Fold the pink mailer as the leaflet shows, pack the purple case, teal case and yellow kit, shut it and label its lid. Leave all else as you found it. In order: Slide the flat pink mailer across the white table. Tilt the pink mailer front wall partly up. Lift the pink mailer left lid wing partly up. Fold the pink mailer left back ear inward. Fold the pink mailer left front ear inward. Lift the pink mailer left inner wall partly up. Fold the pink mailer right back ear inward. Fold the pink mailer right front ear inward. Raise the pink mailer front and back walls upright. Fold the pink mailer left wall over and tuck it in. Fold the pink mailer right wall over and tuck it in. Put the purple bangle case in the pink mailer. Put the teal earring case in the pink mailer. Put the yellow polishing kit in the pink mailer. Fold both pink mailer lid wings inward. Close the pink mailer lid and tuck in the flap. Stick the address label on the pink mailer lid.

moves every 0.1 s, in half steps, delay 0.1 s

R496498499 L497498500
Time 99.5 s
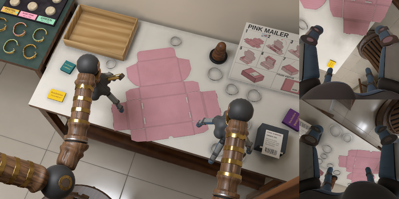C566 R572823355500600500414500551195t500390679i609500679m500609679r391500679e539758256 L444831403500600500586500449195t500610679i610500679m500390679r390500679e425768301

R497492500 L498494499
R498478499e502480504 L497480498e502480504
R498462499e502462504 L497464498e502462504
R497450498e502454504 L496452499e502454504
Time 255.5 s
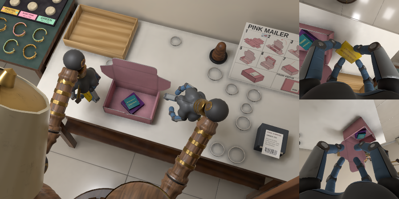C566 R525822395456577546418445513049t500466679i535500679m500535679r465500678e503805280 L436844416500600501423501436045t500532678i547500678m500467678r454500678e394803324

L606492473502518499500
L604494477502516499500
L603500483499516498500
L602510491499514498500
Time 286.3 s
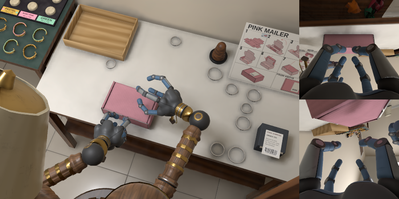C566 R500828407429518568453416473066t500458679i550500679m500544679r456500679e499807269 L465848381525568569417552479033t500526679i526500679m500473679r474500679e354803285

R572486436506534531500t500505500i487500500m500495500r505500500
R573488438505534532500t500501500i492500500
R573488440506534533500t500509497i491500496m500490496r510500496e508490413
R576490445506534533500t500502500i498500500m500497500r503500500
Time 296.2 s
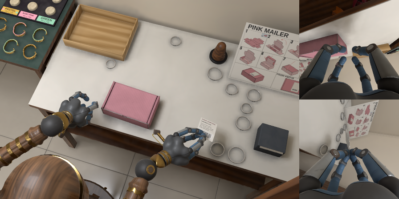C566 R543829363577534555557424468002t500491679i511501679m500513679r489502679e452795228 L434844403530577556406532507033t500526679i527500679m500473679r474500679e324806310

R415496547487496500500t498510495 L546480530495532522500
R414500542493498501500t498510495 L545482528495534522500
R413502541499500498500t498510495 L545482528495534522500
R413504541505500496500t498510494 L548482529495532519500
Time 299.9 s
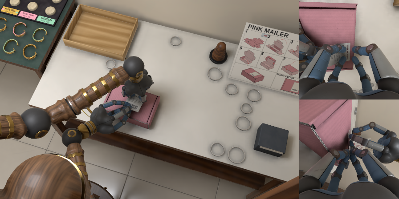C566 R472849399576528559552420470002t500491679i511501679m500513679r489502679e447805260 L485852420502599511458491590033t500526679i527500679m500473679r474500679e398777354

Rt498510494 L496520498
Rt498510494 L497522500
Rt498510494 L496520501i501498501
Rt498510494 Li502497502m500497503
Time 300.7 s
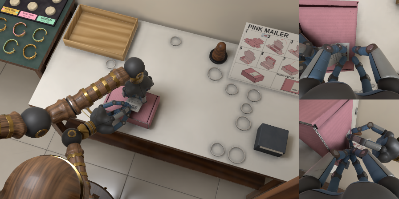C566 R472849398576528559553420470004t500491680i513502680m500515679r488502679e447805260 L486853420502600510459492591031t500526679i525501678m500476677r474500679e398776355

Ri502499500m500502500r500500499 Li504496503m500494504
Ri502499500m500502500 Li505496503m500493504
Ri502498500m500502500
Ri502498500m500502500 Li505496503m500492504
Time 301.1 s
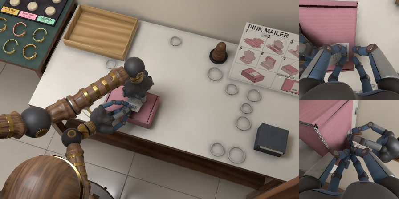C566 R472849399576528559553420470006t500491680i515502680m500517679r488502679e447805260 L486853420502600510458492591031t500526679i525501678m500476678r474500679e398776355

Li506495504m499492505
hold
Lm499491505
Li507495503
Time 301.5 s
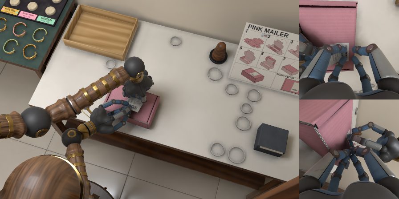C566 R472849399576528559553420470007t500491680i516501680m500518679r487503679e447805260 L486852420502599510459492591031t500526679i525500679m501475678r474500679e398776355

hold
Lm499490505
R499500498 Li508495503
R497502492 Lm498489505
R494502482
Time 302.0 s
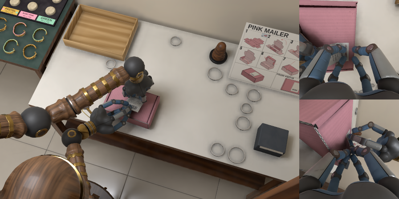C566 R472849398576528559553420470008t500490680i517500680m500518679r487502679e447805260 L486852420502600510459492591032t500526679i526500679m501475678r474500679e398776355

R491502476
R489500470i502501500m500502500 Lm497489505
R489494447e512492460 Li507496503m496489505
R490490449m500502500 Lm495488505
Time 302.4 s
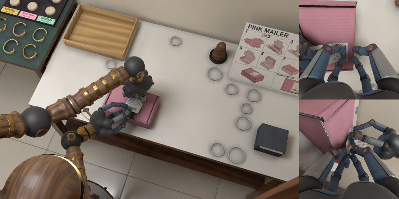C566 R472849392576528558552420470016t500483683i519500680m500519679r488502679e449804255 L486852420502600509459492591034t500526679i529496679m503473679r474500679e398776355

R499498498500500500500i502501500m500502500 L499498498500500500500i505500503
Ri502502500m500502500 Li503501503m493490504
Rm500503500 Li499504500m496493502
Ri502500500 Li495504498m498498501
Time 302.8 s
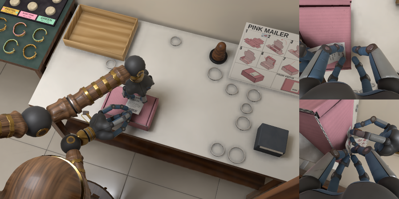C566 R472849392576528558552420470011t500490680i522502681m500521679r488503679e449805255 L486851420501600508459493591040t500526679i533495682m499467682r474500679e399775355

Ri502499500 Li494505497m498500500
Lm498501500
Ri501500500 Lm499502500
R494494479i500500499 L492510499504500499500m499503499
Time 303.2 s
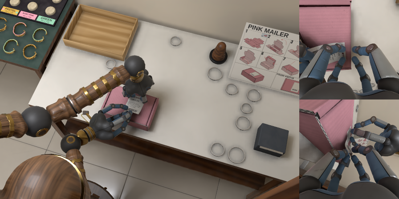C566 R472849392576528558552420470013t500490680i524501681m500523679r488503679e449804255 L486852420502600508459493591039t500527679i527500679m499468681r474500679e399776355

R489486450i502499500m500501500 L489522499506498498500m499504499
R508478435499498498500i502499500 L488514497506498501500
R545470437 L491492495
R576466451 L490482480507500499500
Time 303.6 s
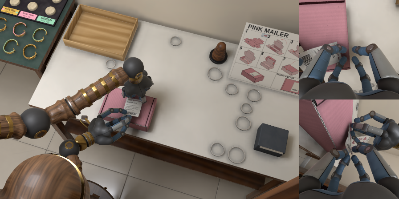C566 R474846382576528559552420471014t500490680i525501681m500524679r488503679e450801242 L485852420502599511458491590032t500527679i526500678m497475678r474500679e397778354

R583466457502500499500i500500499m500501500 L483482455510500497500m502499501
R583464457e515476445 L479502450509500495500m502500499
R582464456e516476449 L484522470m502501499
R582466459i499500499e511476453 L493524488
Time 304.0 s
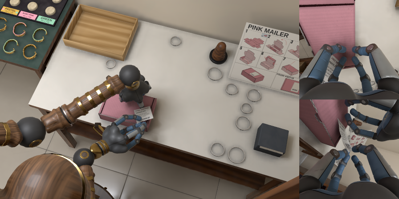C566 R495837371576528559552420471015t500490680i525501680m500524679r488503679e453796229 L482852412504599516458487590033t500526679i526500679m499474679r474500679e389786346

R585466459e510476454 L498512497
R562474469 L496502498i501498501
R526488487 L496488498i502497501m502497502
L489482476504500499500m503497502
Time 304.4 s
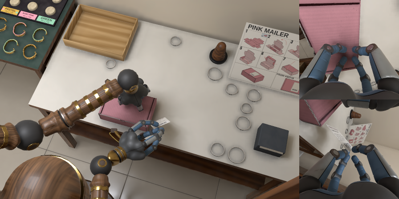C566 R508833365576528559552420471015t500490680i524501679m500525679r488503679e454792222 L482852411504599516458487590032t500526679i526501678m499475678r474500679e389786346

L477484445512500496500m501499501
L474504441512500496500i500501500
L484524464
L496526488
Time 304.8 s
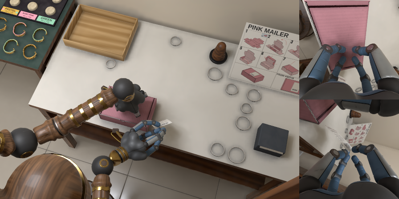C566 R508832365576528559552420470015t500490680i524501679m500525679r488503679e454792222 L478852403506597522457482589034t500526679i527500679m501473679r473500679e381793339

hold
L496490501i501498501m500497501
L491450502m500496502
L472428504
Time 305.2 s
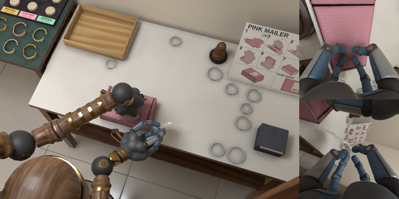C566 R508833366576528559552420471015t500490680i524501679m500525679r488503679e454792222 L478851402506597522458483589033t500526679i527500679m500474679r473500679e381793339

L441436506m500499500
L418456509m500501500
L410464512m500501500
L411470514501500502500
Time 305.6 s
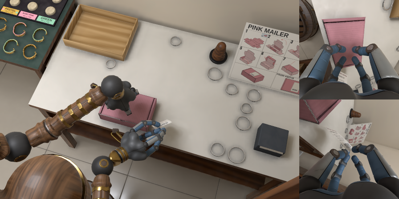C566 R508832365576528559552420470015t500490680i524501679m500525679r488503679e454792222 L465838404507597522458483589034t500526679i527500679m500473679r473500679e372797337

L411472514
L410470512
L410470512
L433478509
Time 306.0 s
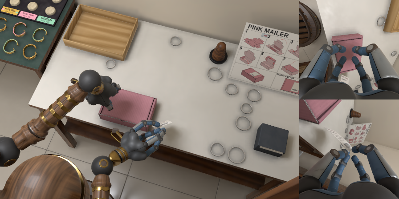C566 R508833365576528559552420471015t500490680i524501679m500525679r488503679e454792222 L444831407507597523458482589033t500526679i527500679m500474679r473500679e361801334

L467490503
hold
hold
hold
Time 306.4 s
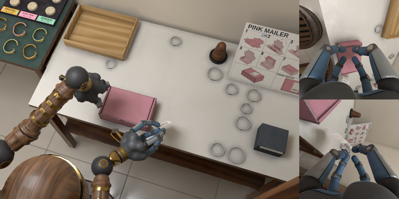C566 R508833365576528559552420471015t500490680i524501679m500525679r488503679e454792222 L440830408506597523458482589033t500526679i527500679m500474679r473500679e359802333

hold
hold
hold
B500501498
R501500502500498500500 L499498498 B500503497
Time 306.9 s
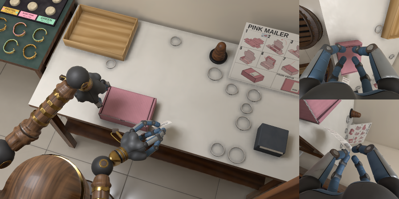C566 R508832365576528559552420471015t500490680i524501679m500525679r488503679e454792222 L440830408506597523458482589033t500526679i527500679m500474679r473500679e359802333

R502500503 L499498498500498500500 B501505496
R501498504500498500500 B501506494
R502496506500498500500 L498498501499498498500 B500508493
R505498506500496500500 L500498500500496500500 B500509492
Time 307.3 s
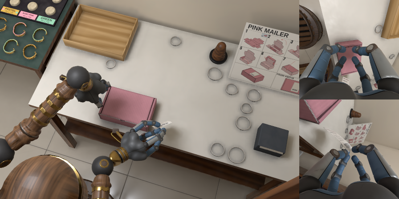C566 R508833365576528559552420471015t500490680i524501679m500525679r488503679e451792222 L440830408506597523458482589033t500526679i527500679m500474679r473500679e358802335

R504498507 L499498498502496499500e508500494 B501510490
R505498509500496500500 L499500498502496499500 B501511489
R508498509502494499500 L499500498500494500500 B501512488
R506498510502494499500 L500498500500494500500 B501513488
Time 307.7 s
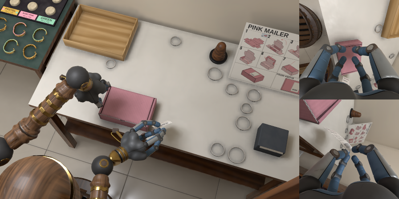C566 R508833366576527559552420470015t500490680i524501679m500525679r488503679e446792222 L440830408506597523457482589033t500526679i527500679m500474679r473500679e357802337

R506500510500494500500 L502498499500496500500 B501514487
R508498512500494500500 L499500499500494500500 B501515486
R509498510500494500500 L499498499500494500500 B501515485
R509498513500494500500 L500498500500494500500 B501516485
